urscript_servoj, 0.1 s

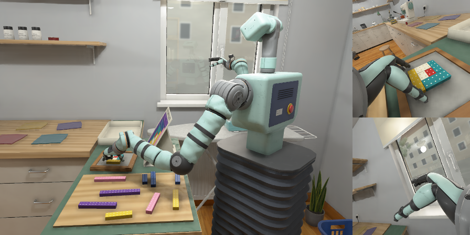R joints 39 28 9 130 44 -86 107, 515 -227 499, 74 64 -19, 66 -65 38, 81, tips 13 -10 103, 18 89 104, 3 90 105. L joints 7 32 14 87 44 -63 65, 497 486 39, 38 -33 -86, -66 -75 0, 58, tips 12 9 104, 12 -87 105, 5 -37 57. Torso joints 365. Base. Camera -496 944 551, 72 -64 -27, -66 -75 2
servoj([0.6888, 0.4971, 0.1490, 2.2616, 0.7677, -1.4960, 1.8633]) # right
rq_move(0) # right
set_thumb([0.013, -0.010, 0.103]) # right
set_index([0.018, 0.089, 0.104]) # right
set_middle([0.003, 0.090, 0.105]) # right
servoj([0.1301, 0.5670, 0.2459, 1.5122, 0.7731, -1.0965, 1.1323]) # left
rq_move(72) # left
set_thumb([0.012, 0.009, 0.104]) # left
set_index([0.012, -0.087, 0.105]) # left
set_middle([0.005, -0.037, 0.057]) # left
set_torso([0.365])
set_base([0.000, 0.000, 0.0000])

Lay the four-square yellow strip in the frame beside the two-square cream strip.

servoj([0.1321, 0.5778, 0.2560, 1.5498, 0.7925, -1.1476, 1.1595]) # left
rq_move(68) # left
set_thumb([0.012, 0.010, 0.104]) # left
set_index([0.012, -0.089, 0.104]) # left
set_middle([0.005, -0.037, 0.062]) # left
